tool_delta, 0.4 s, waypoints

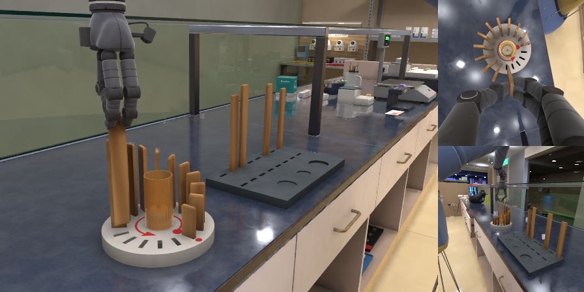R -183 153 707, 3 100 -5, 53 -6 -85, 2, tips 0 -12 175, 15 12 177, -15 13 177. Base. Camera 423, 0 28 96, 100 -2 0

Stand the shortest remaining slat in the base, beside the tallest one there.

R498493513501499500498t500515493i500487495m500488495 B500500500
